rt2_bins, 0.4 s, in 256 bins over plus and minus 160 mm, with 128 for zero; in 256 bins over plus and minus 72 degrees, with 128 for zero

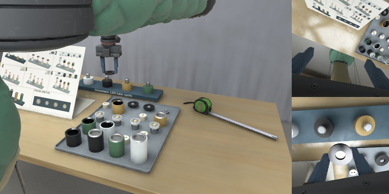R 912 -55 127, -1 0 -100, 1 -100 0, 49. L 618 174 483, 0 0 -100, 0 -100 0, 110. Camera -150 -400 511, 89 14 -43, 16 -99 1

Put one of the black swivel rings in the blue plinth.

0 167 207 130 128 128 116 167 128 128 128 128 128 128 0
